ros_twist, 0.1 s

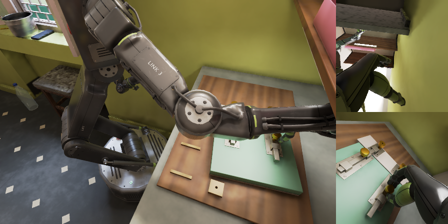R 437 -526 881, -1 -1 -100, 43 90 -1, 20, tips 11 30 124, 24 65 125, 5 64 125, -10 43 56, -22 42 51. L 228 188 798, 62 28 73, -45 89 3, 96, tips 15 12 123, 21 -106 124, 4 -106 125, -13 -107 122, -28 -104 102. Base. Camera -2 -711 1344, 24 65 -72, 92 -38 -3

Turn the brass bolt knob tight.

right_twist: {linear: {x: -0.001, y: 0.008, z: -0.001}, angular: {x: 0.00, y: -0.01, z: 1.32}}
right_gripper: {position: 0.034}
right_thumb: {thumb_x: 0.018, thumb_y: -0.059, thumb_z: 0.001}
right_index: {index_x: 0.000, index_y: 0.052, index_z: 0.000}
right_middle: {middle_x: -0.002, middle_y: 0.050, middle_z: 0.000}
right_ring: {ring_x: 0.002, ring_y: -0.022, ring_z: 0.044}
right_little: {little_x: -0.004, little_y: -0.020, little_z: 0.039}
left_twist: {linear: {x: 0.000, y: 0.000, z: 0.000}, angular: {x: 0.00, y: 0.00, z: 0.00}}
left_gripper: {position: 0.096}
left_thumb: {thumb_x: 0.000, thumb_y: 0.000, thumb_z: 0.000}
left_index: {index_x: 0.000, index_y: 0.000, index_z: 0.000}
left_middle: {middle_x: 0.000, middle_y: 0.000, middle_z: 0.000}
left_ring: {ring_x: 0.000, ring_y: 0.000, ring_z: 0.000}
left_little: {little_x: 0.000, little_y: 0.000, little_z: 0.000}
cmd_vel: {linear: {x: 0.000, y: 0.000}, angular: {z: 0.00}}
